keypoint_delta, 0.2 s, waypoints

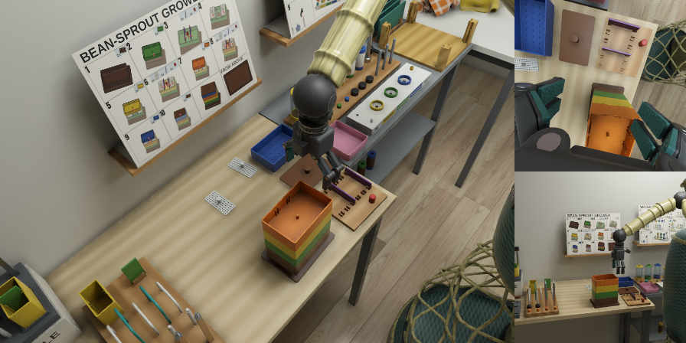R 70 765 626, 0 100 0, 66 0 -75, 112. Base. Camera 1767, -6 77 63, 100 8 0

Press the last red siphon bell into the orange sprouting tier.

R500500499 B500500468
